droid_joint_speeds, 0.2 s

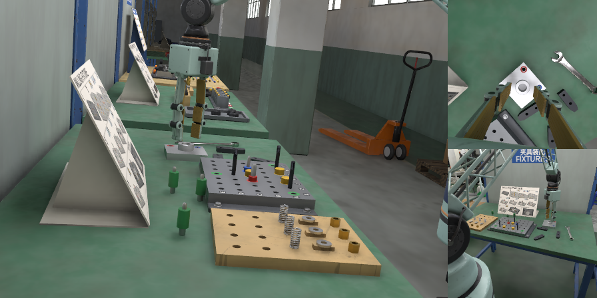R joints 12 50 90 0 40 33, 875 -178 64, 0 0 -100, -70 -71 0, 66. Torso joints 161. Camera 944 1317 351, -12 -97 -22, -99 10 10

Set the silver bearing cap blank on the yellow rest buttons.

[0.01, 0.09, 0.01, 0.00, -0.10, 0.00, 0.62, 0.000]
